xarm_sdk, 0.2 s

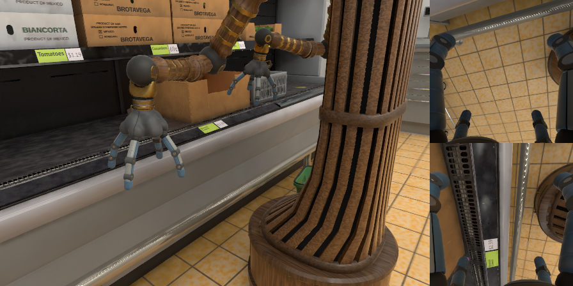R 455 -149 785, 21 0 -98, -69 71 -15, 195, tips 0 -118 174, 118 0 174, 0 118 174, -118 0 174. L 294 625 702, 6 5 -100, 51 -86 -1, 195, tips 0 110 179, 110 0 179, 0 -110 179, -110 0 179. Camera -405 1072 1052, 64 -69 -33, -74 -67 -3
right.set_servo_cartesian([454.7, -149.0, 784.6, -171.3, 8.6, -134.6])
right.set_gripper_position(850)
right.move_thumb(0.0, -118.0, 174.2)
right.move_index(117.8, 0.5, 174.0)
right.move_middle(0.0, 117.7, 174.2)
right.move_ring(-118.4, 0.2, 174.0)
left.set_servo_cartesian([293.7, 624.6, 701.7, -179.2, -4.5, 30.7])
left.set_gripper_position(850)
left.move_thumb(0.0, 109.8, 178.8)
left.move_index(109.8, 0.0, 178.8)
left.move_middle(0.0, -109.8, 178.8)
left.move_ring(-109.8, 0.0, 178.8)

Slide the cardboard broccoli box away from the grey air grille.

finish()
